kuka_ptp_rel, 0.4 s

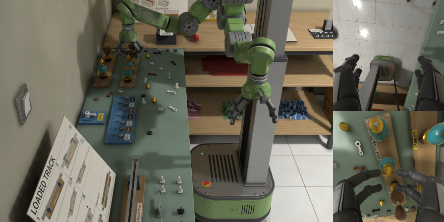R joints -6 19 10 85 119 149 139, 544 -146 99, 1 0 -100, 97 -23 1, 29, tips 19 -23 131, 18 23 131, -18 22 130, -18 -22 130. L joints 94 -31 93 55 111 158 -160, 54 565 209, 0 0 -100, 100 7 0, 126, tips 18 74 147, 18 -74 147, -18 -74 147, -18 74 147. Torso joints 743. Base. Camera 348 1728 1016, 0 -83 -56, -100 0 -1

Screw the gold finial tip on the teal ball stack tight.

R: PTP_REL {A1 -0.02, A2 0.61, A3 3.71, A4 -6.20, A5 3.51, A6 -3.97, A7 -40.78}
